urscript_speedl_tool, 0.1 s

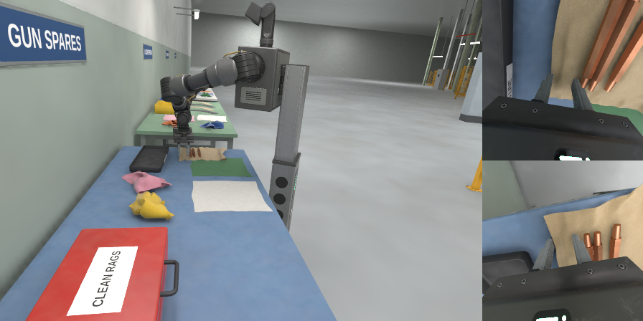R -326 526 1767, 1 100 0, 98 -1 19, 36. L -291 527 1621, 0 100 0, 98 0 19, 36. Base. Camera 1351, 2 32 95, 100 -7 0

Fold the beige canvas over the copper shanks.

speedl(in_tool([0.003, 0.004, 0.012, 0.02, 0.04, 0.00]), a=5) # right
rq_move(171) # right
speedl(in_tool([0.001, 0.000, 0.011, 0.00, 0.00, 0.00]), a=5) # left
rq_move(171) # left
set_base([0.000, 0.000, 0.00])
